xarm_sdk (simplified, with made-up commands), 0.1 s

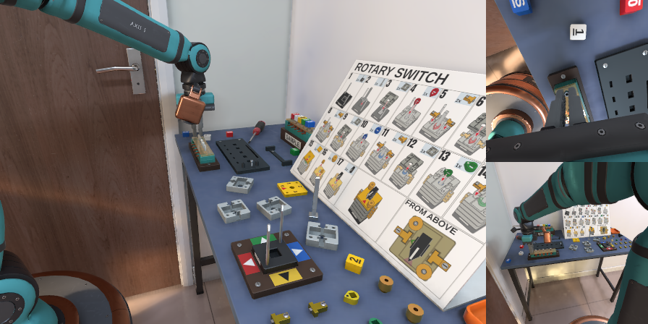R 511 369 836, 0 0 -100, 100 2 0, 7. Camera 488 -516 1119, 17 90 -40, 98 -19 0
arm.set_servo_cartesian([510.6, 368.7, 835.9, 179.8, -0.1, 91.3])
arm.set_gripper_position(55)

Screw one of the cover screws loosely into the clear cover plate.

arm.set_servo_cartesian([510.6, 369.0, 832.5, 179.8, 0.0, 58.8])
arm.set_gripper_position(3)
